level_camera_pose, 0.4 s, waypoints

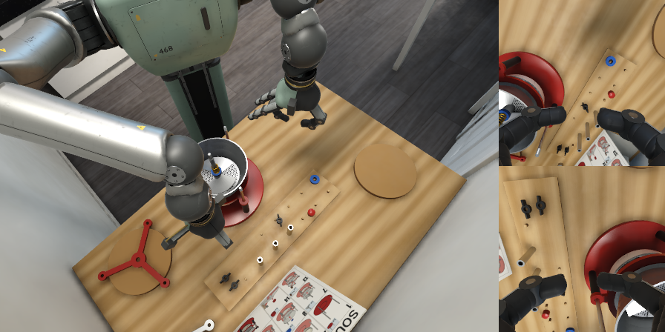R -137 681 162, -2 100 2, -70 -3 71, 27, tips 0 -23 129, 23 100 131, 0 22 131, -23 103 129. L 67 591 393, 0 100 -1, 93 0 -36, 28, tips 0 23 129, 23 -102 129, 0 -22 130, -23 -102 129. Base. Camera 873, -6 90 43, 100 7 0
R466670290498600502430497571027t500500500i500500500m500500500r500500500 L517648348500600499593500464028t500500500i500500500m500500500r500500500 B500500500

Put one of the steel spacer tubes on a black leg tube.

R493693276500600500463500593028t500499500i500503497r500500499 Lm500499500
